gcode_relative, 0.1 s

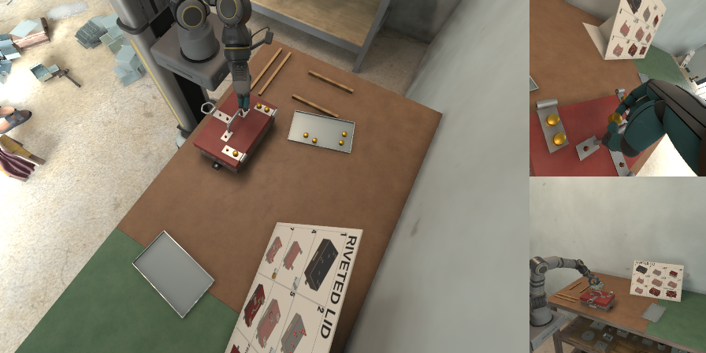R 412 -205 144, 2 -1 -100, 51 -86 2, 5, tips 14 26 90, 15 50 92, 6 37 58. Base. Camera 677 -536 702, -19 29 -94, 86 52 -1

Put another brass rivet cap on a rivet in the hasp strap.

G91 G1 X-9.4 Y-6.8 Z-12.3 A0.1 B0.0 C-2.3 S0.0
